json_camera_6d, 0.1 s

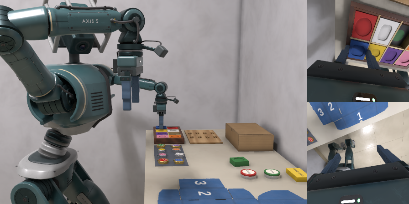R -58 -1 834, 1 99 16, -12 16 -98, 110. L 43 128 1712, 0 99 17, 1 17 -99, 50. Base. Camera 1246, -1 -99 -16
{"right": {"position": [-0.058, -0.001, 0.834], "rotation": [0.993, 0.013, -0.118, -0.119, 0.159, -0.980], "gripper": 0.110}, "left": {"position": [0.043, 0.128, 1.712], "rotation": [1.000, -0.006, 0.010, 0.011, 0.166, -0.986], "gripper": 0.050}, "base": [0.000, 0.000, 0.000]}

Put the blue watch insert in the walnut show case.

{"right": {"position": [-0.058, -0.001, 0.834], "rotation": [0.993, 0.013, -0.118, -0.119, 0.159, -0.980], "gripper": 0.110}, "left": {"position": [0.043, 0.131, 1.713], "rotation": [1.000, -0.007, 0.010, 0.011, 0.166, -0.986], "gripper": 0.044}, "base": [0.000, 0.000, 0.000]}
